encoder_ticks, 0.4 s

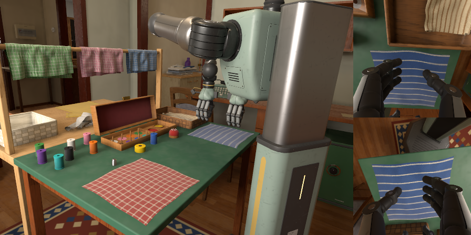R joints 92 15 -102 144 -81 -7 98, 255 -66 80, -1 0 -100, -51 86 1, 45, tips 0 -32 145, 23 31 147, 0 31 147, -23 31 147. L joints 103 12 -113 115 -67 4 -48, 400 17 76, -1 0 -100, 51 -86 -1, 45, tips 0 32 145, 23 -30 147, 0 -30 147, -23 -31 147. Torso joints 710. Base. Camera -609 633 389, 88 -39 -27, -40 -92 4
3098,2214,890,3682,1124,1965,3158,45,0,-32,145,23,31,147,0,31,147,-23,31,147,3223,2180,767,3361,1288,2092,1505,45,0,32,145,23,-30,147,0,-30,147,-23,-31,147,710,0,0,2048

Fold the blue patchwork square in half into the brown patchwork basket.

3118,2179,773,3663,1217,1887,3150,46,0,-32,145,23,30,147,0,30,147,-23,31,147,3187,2163,741,3336,1303,2061,1500,46,0,32,145,23,-30,147,0,-31,147,-23,-31,147,713,0,0,2048
